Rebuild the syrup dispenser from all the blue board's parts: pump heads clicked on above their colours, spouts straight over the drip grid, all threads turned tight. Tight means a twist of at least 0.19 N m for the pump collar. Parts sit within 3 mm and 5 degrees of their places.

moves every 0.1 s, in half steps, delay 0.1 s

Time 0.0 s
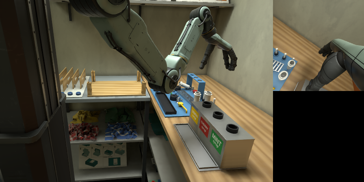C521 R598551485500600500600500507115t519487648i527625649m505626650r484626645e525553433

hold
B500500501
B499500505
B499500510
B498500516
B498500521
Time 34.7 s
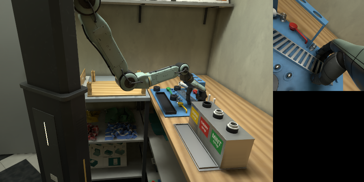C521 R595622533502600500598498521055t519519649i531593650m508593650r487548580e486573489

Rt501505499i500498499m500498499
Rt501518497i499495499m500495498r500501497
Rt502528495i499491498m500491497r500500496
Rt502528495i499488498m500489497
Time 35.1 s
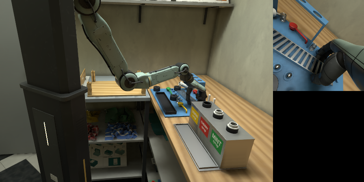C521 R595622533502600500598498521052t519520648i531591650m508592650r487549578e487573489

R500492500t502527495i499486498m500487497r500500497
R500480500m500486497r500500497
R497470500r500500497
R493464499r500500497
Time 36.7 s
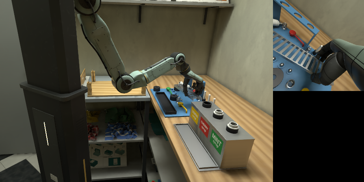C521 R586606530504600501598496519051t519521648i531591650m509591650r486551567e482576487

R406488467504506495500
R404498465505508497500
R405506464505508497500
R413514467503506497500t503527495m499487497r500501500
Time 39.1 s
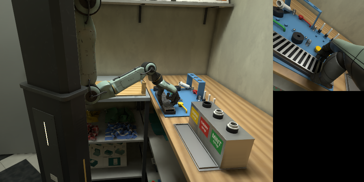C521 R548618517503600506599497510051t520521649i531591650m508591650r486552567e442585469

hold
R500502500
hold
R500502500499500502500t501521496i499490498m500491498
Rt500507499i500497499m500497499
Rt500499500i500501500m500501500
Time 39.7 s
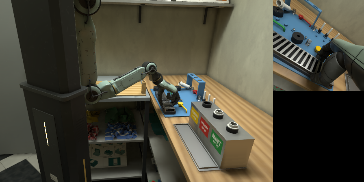C521 R548618517502600505600497510051t520521649i531591650m508591649r486552567e443585470

hold
R500502500i500501500
Rt501500500i500501500m500501500
Rt500498500i500503500m500503500
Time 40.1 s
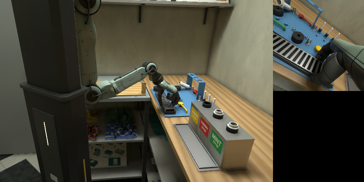C521 R548618517501600505600498510055t520518649i531593650m508593649r486552567e443585470

Rt500493500i500507500m500507500r500499503
Rt500490500i500509500m500510500r500499506
Ri500508500m500509500r500499506
Rm500505500r500499507
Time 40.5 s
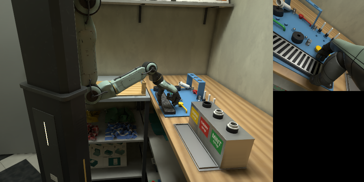C521 R548618517501600505600498510067t520513649i531599650m508599650r486551570e443585470

Rr501499506
Rr501498505
Rr500499503
Rr500499502
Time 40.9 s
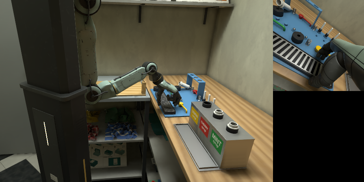C521 R548618517501600505600498510076t520508649i531603650m508604649r487549578e443585470

hold
R500500503
R498500519500500497500
R495498535497502495500
R494498542494502495500
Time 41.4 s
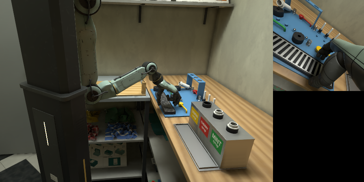C521 R548618518502600505599497510076t520508649i531603650m508604649r487548580e443585470

R496500543495500496500
R496504536498500496500
R498506524498500496500
R498514512
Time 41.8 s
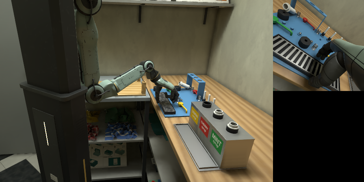C521 R547618527506600502599494509076t520508649i531603650m508604649r487548580e445585471

R499520504
R500514500
R500504500
hold
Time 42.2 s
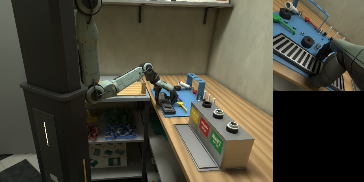C521 R547621529507600501599493509076t520508649i531603650m508604649r487548580e445585471

hold
Rt500501500i500498500m500498500
Rt500505500i500495500m500495500
hold
Ri500495500m500495500
Rt499504500i500495500m500495500
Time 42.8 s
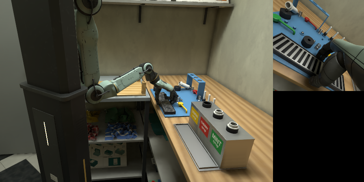C521 R547622529507600501599493509069t520511649i531599650m508600650r487548580e445585471

Rt499504500i500495500m500495500
Rt500504500i499500500m500500501
Ri500498500m500499500
Rt501514499i499493500m500494499r500501497
Rt501523497i499488499m500488497r500500496
R500498500t502525496i499487498m500487497
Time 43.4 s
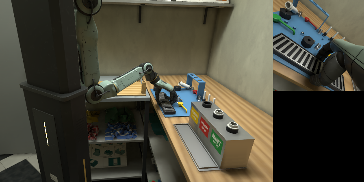C521 R547621529507600501599493509063t520515649i531596650m508597650r487548579e445585471

R500484500t502526496i499485498m500486497r500500497
R501466498r500500497
R500450490r500500497
R500442474t501527495m499487497r500500497
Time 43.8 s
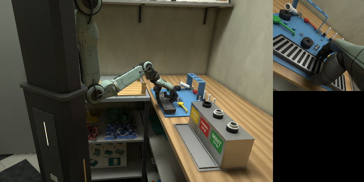C521 R547618529507600501599493509060t520516649i531595650m509595650r487549575e446585472

R503448443r500501497
R506458414
R506466399r500501497
R507472394500500497500
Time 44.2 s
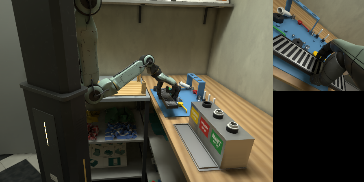C521 R547607517507600501599493509060t519516649i531595650m508595650r487549571e444585470

R505476396
R507478397t502527496r500501498
R507482397498500499500
R506484399498500496500
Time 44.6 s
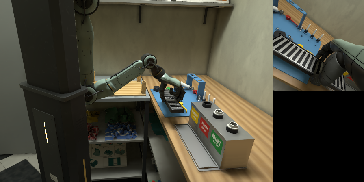C521 R549602493508600502599492509060t519516649i531595650m508595650r487550569e439585469

R506488399
R506490399498500499500
R507494397498500499500
R507496394500500497500
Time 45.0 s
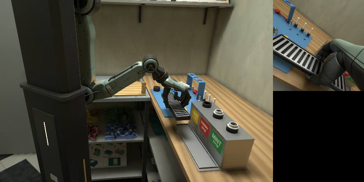C521 R550599471510599502599490510060t519516649i531595650m508595650r487551567e439585471

R507502394
R507508394498500499500
R505518396
R504528400498500499500
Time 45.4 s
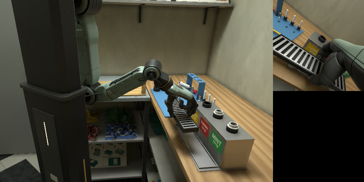C521 R552600447512599503599488511060t519516649i531595650m508595650r487551567e446585469

R503542417
R502554437498502499500
R503552461
R501544483498500499500
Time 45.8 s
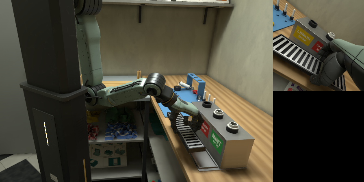C521 R553609428513599503599487511060t519516649i531595650m508595650r487551567e450584465

R500526497
R499508502
hold
hold
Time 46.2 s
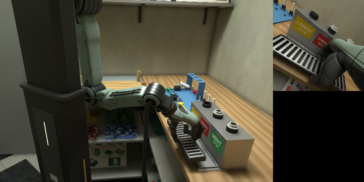C521 R553615426513599502598486511060t519516649i531595650m508595650r487551567e449584466

R509508502501500498500
R517516504503500500500
R517516504503500500500
R513512503
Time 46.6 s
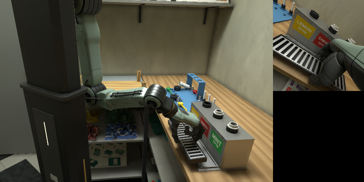C521 R555617426514599503598486511060t519516649i531595650m508595650r487551567e450584465

R506512502501500498500
R503510500
R500504500
hold
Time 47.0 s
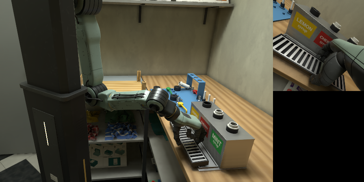C521 R557620427514599504598486511060t519516649i531595650m508595650r487551567e451584465

hold
R502502501t502521497i499490499m500490498r500501500
Rt501507500i500497500m500497500
Rt500499500i500501500m500501500r500499500
Rr500499500
